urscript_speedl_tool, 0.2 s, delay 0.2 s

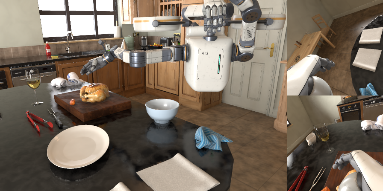R -349 285 1338, -57 63 -53, -65 5 75, 64, tips 18 8 124, 21 83 125, 4 91 125, -16 134 108, -36 121 88. L 250 34 931, 0 100 0, 9 0 100, 96, tips 15 12 123, 21 -106 124, 4 -106 125, -13 -107 122, -28 -104 102. Camera 511, -1 31 95, 100 2 0

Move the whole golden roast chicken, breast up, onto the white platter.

speedl(in_tool([-0.052, 0.018, 0.013, 0.11, -1.03, -0.18]), a=5) # right
rq_move(84) # right
set_thumb([0.000, 0.000, 0.000]) # right
set_index([0.000, 0.000, 0.000]) # right
set_middle([0.000, 0.000, 0.000]) # right
set_ring([0.000, 0.000, 0.000]) # right
set_little([0.000, 0.000, 0.000]) # right
speedl(in_tool([0.000, 0.000, 0.000, 0.00, 0.00, 0.00]), a=5) # left
rq_move(0) # left
set_thumb([0.000, 0.000, 0.000]) # left
set_index([0.000, 0.000, 0.000]) # left
set_middle([0.000, 0.000, 0.000]) # left
set_ring([0.000, 0.000, 0.000]) # left
set_little([0.000, 0.000, 0.000]) # left
